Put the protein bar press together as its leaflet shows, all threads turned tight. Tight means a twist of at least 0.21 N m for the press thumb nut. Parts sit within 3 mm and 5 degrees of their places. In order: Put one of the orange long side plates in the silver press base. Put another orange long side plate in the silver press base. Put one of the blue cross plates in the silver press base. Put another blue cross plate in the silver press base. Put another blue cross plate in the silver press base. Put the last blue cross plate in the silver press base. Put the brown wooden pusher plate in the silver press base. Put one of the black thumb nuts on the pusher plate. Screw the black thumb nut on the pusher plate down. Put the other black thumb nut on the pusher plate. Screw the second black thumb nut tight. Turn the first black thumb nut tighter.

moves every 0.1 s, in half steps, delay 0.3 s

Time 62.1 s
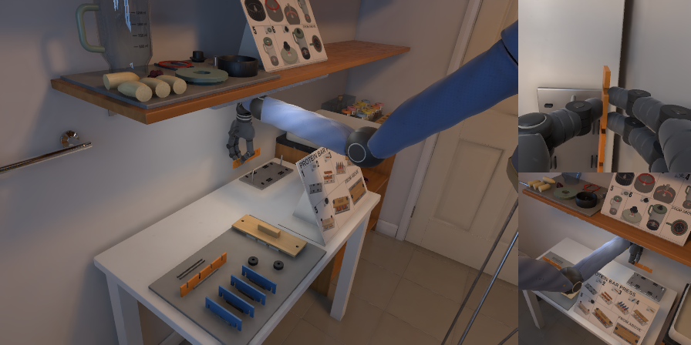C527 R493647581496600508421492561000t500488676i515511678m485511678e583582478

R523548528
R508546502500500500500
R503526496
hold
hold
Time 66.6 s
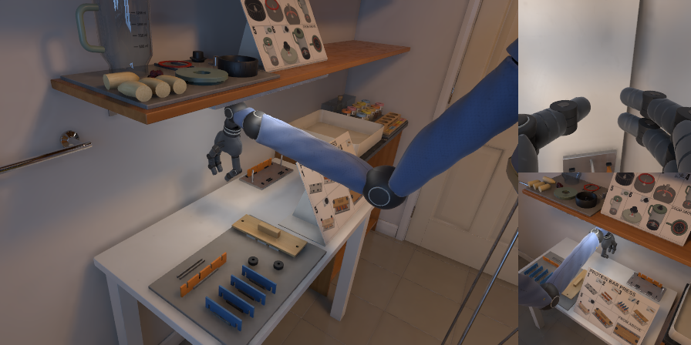C527 R473641529476594524424466556031t500473676i515526678m485526678e597605446

R472468385523496542500e578536435
R475478374511494533500e552526434
R480488369504494523500e535520432
R488498367496492514500e525516431
R492506367491492508500
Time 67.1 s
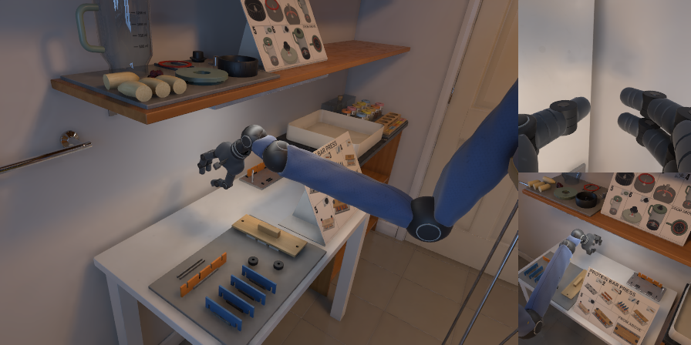C527 R465633503443570543443429541031t500473676i515526678m485526678e619616430

R497512368488492502500
R503518370485494497500
R504526372481494486500
R505534374477494476500
R505540378475496464500
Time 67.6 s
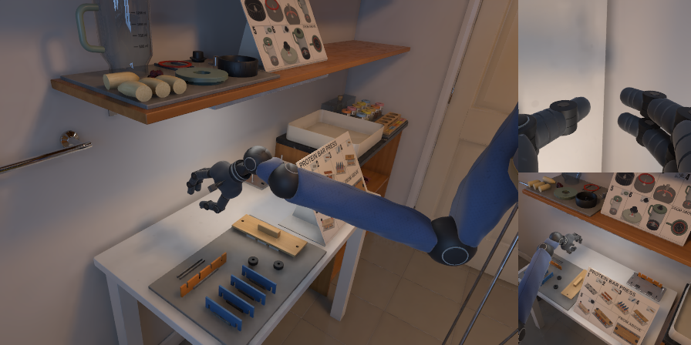C527 R463635469437570534445429544031t500473676i515526678m485526678e624619413

R506546380474496453500
R507546381471498440500
R507544386472498433500
R506540409479498438500
R507540434485500453500
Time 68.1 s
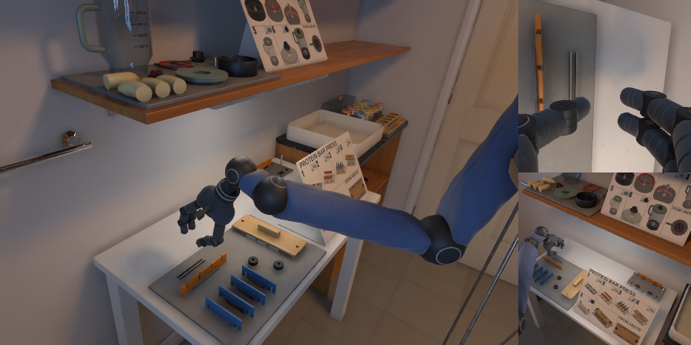C527 R465647436464592514425462555031t500473676i515526678m485526678e611616419

R505534465492500473500
R504522486
R503510498
hold
R500498500
